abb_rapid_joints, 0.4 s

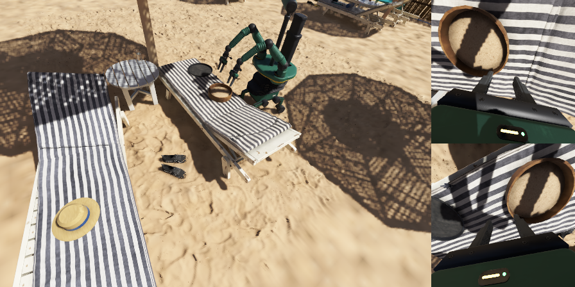R joints 3 35 -6 102 15 25 -20, 586 -257 550, 32 0 -95, -1 100 0, 57. L joints -22 41 -5 90 -6 30 23, 611 47 556, 33 0 -94, -1 100 0, 54. Torso joints 269. Base. Camera 1592 1561 1742, -32 -53 -79, -90 42 8
T_ROB_R: MoveAbsJ [2.6,35.2,-6.4,102.2,14.6,24.6,-20.2], vmax, fine, tool0;
T_ROB_R: g_MoveTo 56.6;
T_ROB_L: MoveAbsJ [-21.7,40.9,-5.1,90.4,-5.7,30.4,23.2], vmax, fine, tool0;
T_ROB_L: g_MoveTo 54.0;
Set_torso [268.7];
Set_base [0.0,0.0,0.0];

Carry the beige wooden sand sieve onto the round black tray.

T_ROB_R: MoveAbsJ [-1.6,42.2,-7.4,93.3,14.6,25.3,-15.5], vmax, fine, tool0;
T_ROB_L: MoveAbsJ [-19.5,44.9,-4.2,87.5,-5.3,28.5,21.4], vmax, fine, tool0;
Set_base [0.0,-0.1,0.0];
